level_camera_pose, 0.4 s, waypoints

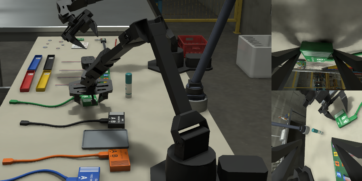R -172 425 1585, 63 54 -56, -69 72 -6, 66. L -162 603 1413, -14 76 63, -97 1 -23, 66. Camera 618, 1 37 93, 100 -1 0
R457606646563554444431572494066 L459651603486576563403501477066

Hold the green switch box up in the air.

R457606646563554443432573494060 L459651603486576563403501477057
